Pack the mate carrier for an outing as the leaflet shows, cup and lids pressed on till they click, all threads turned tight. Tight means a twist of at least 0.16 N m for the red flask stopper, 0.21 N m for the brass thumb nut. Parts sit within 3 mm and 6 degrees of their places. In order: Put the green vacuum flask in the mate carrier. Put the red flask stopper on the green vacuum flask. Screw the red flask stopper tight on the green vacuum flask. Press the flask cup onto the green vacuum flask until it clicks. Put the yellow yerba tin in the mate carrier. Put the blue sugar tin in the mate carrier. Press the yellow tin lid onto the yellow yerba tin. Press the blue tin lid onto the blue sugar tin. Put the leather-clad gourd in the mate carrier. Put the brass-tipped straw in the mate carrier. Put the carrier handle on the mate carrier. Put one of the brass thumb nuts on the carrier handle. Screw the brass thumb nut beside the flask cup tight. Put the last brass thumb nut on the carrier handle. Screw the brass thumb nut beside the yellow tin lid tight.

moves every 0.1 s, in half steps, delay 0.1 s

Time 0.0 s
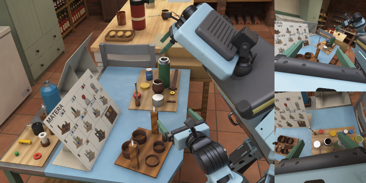C535 R521649559432573507507496600110e608643603 L522652424463507593593496537110e578709341

hold
R500494500e508488498 L500494500e502490495
R503478501e520464494 L503478501e507468487
R503462501501500502500e523446493 L503460501499500503500e510448484
R502450499499500503500e518440495 L502450499e508438485
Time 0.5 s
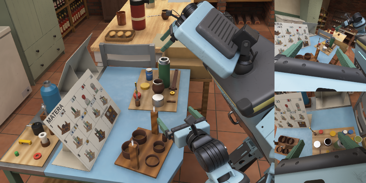C535 R521645559431572507507496600110e609640602 L523648424463507593593496537110e578705340

R500446500e512440496 L500446500e505438488
R500452500e508442498 L500452500e509442491
R500462500e507446501 L499462498e516448492
R498478501501500497500e509448500 L497478499501500497500e525458496
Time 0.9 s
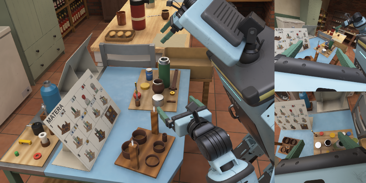C535 R521633559431572507507497600110e613624601 L523636424463507593593497537110e581689337

R497496499e506466499 L497498499e521478496
Le510494497
hold
hold
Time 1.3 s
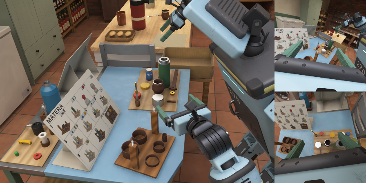C535 R521633559432573507507496600110e613619601 L522636424463507593593495537110e584686336

L500498500
B500501499
B501504492
B502511479
B503518465
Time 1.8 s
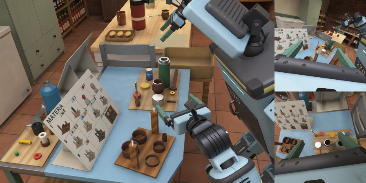C535 R523633560432573508508496600110e618619599 L522636425465507593593496536110e580686335

B504524453
R500498496 B504528445
B505531440
B506532438
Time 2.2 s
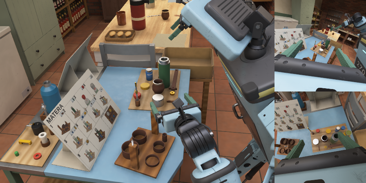C535 R535632561433573517521496598110e633619590 L517636428477507597597496524110e565686332

B506531439
B505529443
B504525450
B503520461
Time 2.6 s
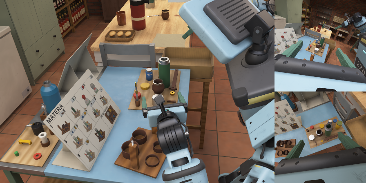C535 R554632561438573529539496592110e656619571 L512636433495507600600495505110e541686330

B502514474
B501506487
hold
hold
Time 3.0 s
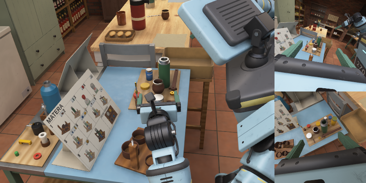C535 R563632559441573535547496588110e665619561 L510636436504507600600495496110e530686331

hold
hold
hold
hold
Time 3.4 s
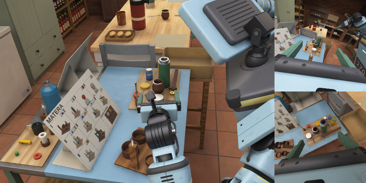C535 R563632560441573535547496588110e665619561 L510636436504507600600496496110e530686331

hold
L497500490
L493500474
L487500452
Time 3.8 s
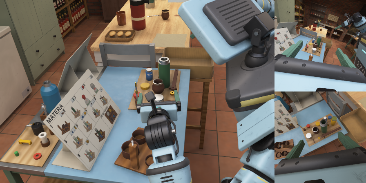C535 R563632560441573535547496588110e665619561 L510636435504507600600496496110e531686329

L482500432
L479500417
L476500409
L474500405
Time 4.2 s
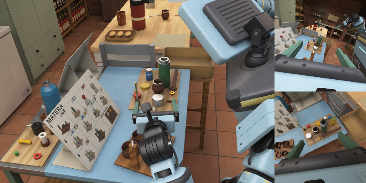C535 R563632560440573534547496588110e665619561 L506636421504507600600496496110e538686323

L475500406e532506479
L477500413
L480500425
L486500448
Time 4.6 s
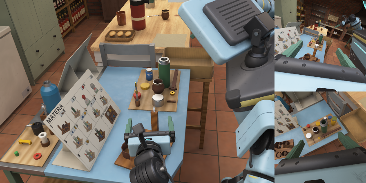C535 R563632560440573534547496588110e665619561 L501636401504507600600496496110e545687318

L491500467
hold
L498500496
hold
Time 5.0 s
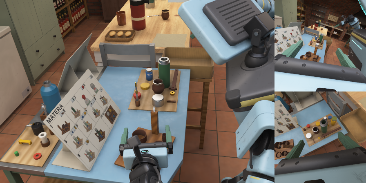C535 R563632560441573535547496588110e665619561 L499636392504507600600496496110e547686316

L500500500
hold
R499500502
R495498503499502504500
R489494507498504509500
R486490512498506512500
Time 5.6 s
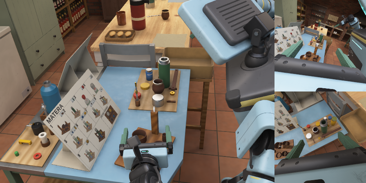C535 R563632560439571535548498588110e665620561 L499636392504507600600496496110e547686316

R482486516497506513500
R477484520496508517500
R471480523495510522500e490514513
R468478528494510526500e490518513
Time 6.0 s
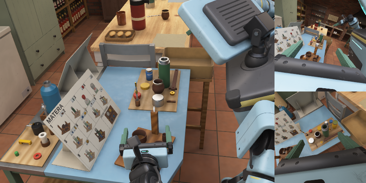C535 R558629564433565537552506585110e664621563 L499636392504507600600496496110e547686316

R463474530493510531500e491518511
R462470531492510532500e488516511
R461466533493510535500e488516511
R460464534493510538500e487518513
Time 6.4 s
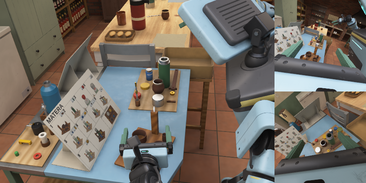C535 R551624570424553538555521581110e662624565 L499636392504507600600496496110e547686316

R458462536492508539500e482518513
R457460535492506539500e482516513
R457460532490504541500e480520515
R456458529490502541500
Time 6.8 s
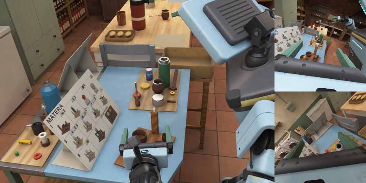C535 R542615578414531541551542575110e658628568 L499636392504507600600496496110e547686316

R456458526490498541500
R457462519492494542500
R457464512493490541500
R456468503493486538500
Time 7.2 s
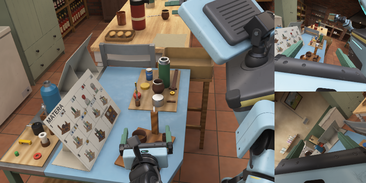C535 R532606584408506538533561572110e653632571 L499636392504507600600496496110e547686316

R454474494494482533500
R453482485495478529500
R453490475496474525500
R453498465498468519500
